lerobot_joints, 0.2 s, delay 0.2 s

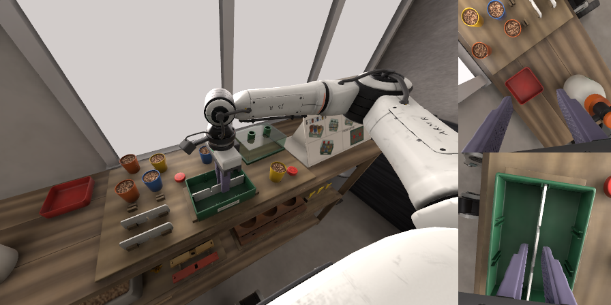R joints 98 36 -97 108 -85 86 -22, 426 -131 848, 0 0 -100, 100 5 0, 22. L joints 137 25 -131 51 -48 104 -99, 537 298 1118, 0 0 -100, -91 41 0, 70. Torso joints 267. Base. Camera 147 -33 1244, 69 -29 -66, -39 -92 0
{"right_j1.pos": 97.8, "right_j2.pos": 36.2, "right_j3.pos": -96.6, "right_j4.pos": 107.7, "right_j5.pos": -84.6, "right_j6.pos": 86.3, "right_j7.pos": -21.7, "right_grip.pos": 17, "left_j1.pos": 136.6, "left_j2.pos": 25.5, "left_j3.pos": -131.0, "left_j4.pos": 51.4, "left_j5.pos": -48.4, "left_j6.pos": 104.2, "left_j7.pos": -98.5, "left_grip.pos": 54, "t1.pos": 267.4, "forward.pos": 0.0, "left.pos": 0.0, "turn_left.pos": 0.0}

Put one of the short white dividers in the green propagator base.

{"right_j1.pos": 101.1, "right_j2.pos": 32.6, "right_j3.pos": -93.5, "right_j4.pos": 105.4, "right_j5.pos": -80.3, "right_j6.pos": 90.1, "right_j7.pos": -20.2, "right_grip.pos": 17, "left_j1.pos": 136.5, "left_j2.pos": 25.5, "left_j3.pos": -131.0, "left_j4.pos": 51.2, "left_j5.pos": -48.4, "left_j6.pos": 104.2, "left_j7.pos": -98.7, "left_grip.pos": 54, "t1.pos": 267.4, "forward.pos": 0.0, "left.pos": 0.0, "turn_left.pos": 0.0}
